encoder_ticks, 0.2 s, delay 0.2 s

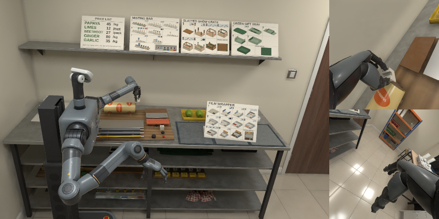R joints 2 65 1 138 49 -83 43, 490 -304 187, 0 0 -100, 100 -1 0, 96, tips 17 -13 122, 29 106 123, 6 107 125, -18 107 121. L joints -8 63 36 77 36 -76 32, 355 819 164, 0 1 -100, -42 -91 -1, 8, tips 15 -29 123, 25 -63 125, 6 -45 64, -14 -42 56. Torso joints 675. Base. Camera 438 -1417 1131, 7 90 -43, 100 -5 6
2065,2793,2058,3617,2600,1103,2540,96,17,-13,122,29,106,123,6,107,125,-18,107,121,1955,2763,2462,2919,2454,1186,2416,8,15,-29,123,25,-63,125,6,-45,64,-14,-42,56,675,0,0,2048

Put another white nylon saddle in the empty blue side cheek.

2064,2792,2058,3617,2600,1103,2540,96,17,-13,122,29,106,124,6,107,125,-18,107,121,1793,2615,2607,3205,2385,1048,2514,0,23,-61,110,22,-31,109,6,-44,64,-13,-42,57,675,0,0,2048
